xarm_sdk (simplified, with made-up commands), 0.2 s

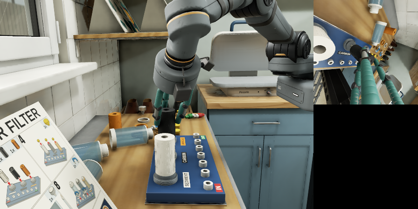R 570 268 1008, 16 -59 -79, 94 -15 31, 52. Base. Camera 545 945 1207, 7 -97 -24, -100 -7 -3
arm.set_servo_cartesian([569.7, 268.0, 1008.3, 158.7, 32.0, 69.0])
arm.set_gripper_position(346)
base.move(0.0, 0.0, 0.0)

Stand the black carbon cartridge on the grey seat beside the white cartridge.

arm.set_servo_cartesian([570.5, 268.7, 1006.3, 158.7, 32.0, 69.0])
arm.set_gripper_position(278)
